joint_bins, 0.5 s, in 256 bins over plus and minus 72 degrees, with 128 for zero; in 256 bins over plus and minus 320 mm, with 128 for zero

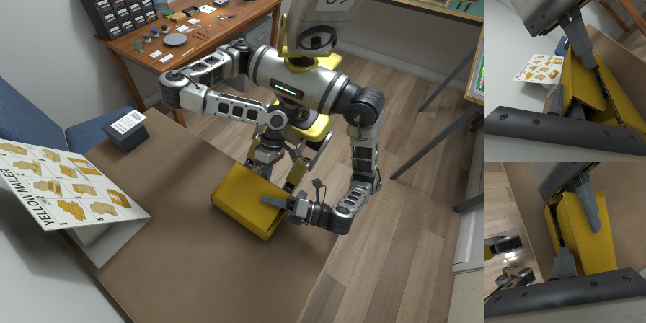R joints 98 4 -94 121 -113 84 29, 326 83 86, 42 20 -89, 91 -5 42, 0. L joints -1 27 4 120 101 -70 53, 385 120 93, 28 -95 -12, -36 1 -93, 10. Torso joints 312. Base. Camera 645 219 691, -46 -33 -83, -59 81 1

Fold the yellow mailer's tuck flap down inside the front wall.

134 130 139 129 141 133 125 1 128 128 128 128 128 128 128 1 128 128 128 128
